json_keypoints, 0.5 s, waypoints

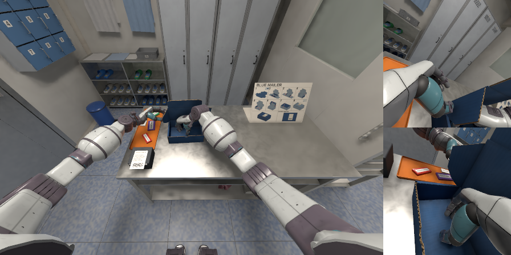R 730 60 822, -5 2 -100, 60 80 -1, 42, tips 22 26 153, 30 88 154, 6 89 153. L 788 189 923, 7 -93 -35, -100 -7 0, 40, tips 20 -31 152, 30 -91 154, 6 -91 154. Base. Head 0 48. Camera 125 0 1533, 67 0 -74, 0 -100 0
{"right": {"points": [736.1, 57.7, 942.0, 711.8, 35.3, 822.6, 748.5, 84.8, 821.7], "thumb": [21.6, 26.3, 152.8], "index": [29.6, 88.0, 153.7], "middle": [6.3, 88.6, 152.8]}, "left": {"points": [780.0, 301.2, 965.1, 758.4, 186.9, 923.0, 818.5, 191.4, 923.3], "thumb": [19.7, -30.5, 152.3], "index": [30.3, -91.2, 154.4], "middle": [5.7, -91.2, 154.4]}, "base": [0.0, 0.0, 0.000], "head": [-0.001, 0.835]}

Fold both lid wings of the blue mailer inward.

{"right": {"points": [737.8, 57.7, 941.0, 710.9, 31.6, 821.7, 752.9, 88.4, 820.7], "thumb": [21.5, 23.5, 153.8], "index": [30.0, 94.7, 155.2], "middle": [5.2, 94.9, 156.8]}, "left": {"points": [779.6, 298.3, 963.5, 752.5, 183.6, 921.5, 823.3, 188.8, 921.8], "thumb": [22.9, -20.1, 153.3]}, "base": [0.0, -0.1, 0.000], "head": [0.001, 0.835]}
